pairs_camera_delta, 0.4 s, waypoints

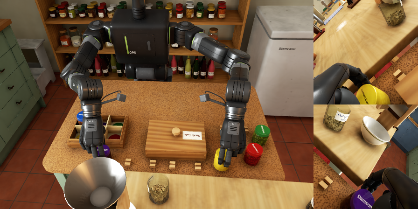R -191 165 836, 3 75 66, 6 65 -75, 45, tips 15 14 124, 24 75 126, 7 74 125, -10 40 62, -21 40 56. L 225 171 810, 3 75 66, 22 -65 73, 45, tips 15 -15 124, 24 -75 126, 5 -76 125, -10 -40 59, -21 -40 54. Base. Camera 1590, -3 -75 -66

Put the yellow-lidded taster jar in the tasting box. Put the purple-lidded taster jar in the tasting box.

R: position x=+0 y=-6 z=-6 grip=-15 thumb thumb_x=+3 thumb_y=+32 thumb_z=-8 index index_x=-2 index_y=-17 index_z=-3 middle middle_x=+0 middle_y=-17 middle_z=-5 ring ring_x=+0 ring_y=+1 ring_z=-4 little little_x=+0 little_y=+1 little_z=-3 | L: position x=+0 y=+0 z=+0 rotation rx=+0.1 ry=+0.0 rz=-0.1 grip=-14 thumb thumb_x=+2 thumb_y=-32 thumb_z=-8 index index_x=-2 index_y=+17 index_z=-3 middle middle_x=+0 middle_y=+15 middle_z=-4 ring ring_x=+0 ring_y=-1 ring_z=-3 little little_x=+0 little_y=-1 little_z=-3 | base forward=+1 left=+0 turn_left=+0.0
